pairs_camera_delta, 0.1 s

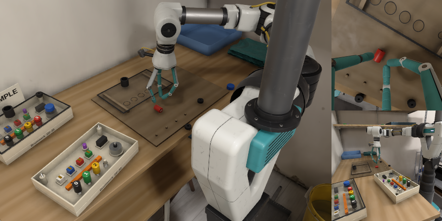R -16 -56 1068, -7 72 69, 70 -46 55, 20, tips 0 -35 200, 6 4 200, -6 3 200. Base. Camera 711, 0 -77 -64

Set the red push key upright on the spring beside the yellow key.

position x=+3 y=+1 z=-6 rotation rx=+15.4 ry=-9.8 rz=+12.7 grip=-1 thumb thumb_x=+0 thumb_y=+0 thumb_z=+0 index index_x=-1 index_y=+0 index_z=+0 middle middle_x=+1 middle_y=+0 middle_z=+0 | base forward=+0 left=+0 turn_left=+0.0
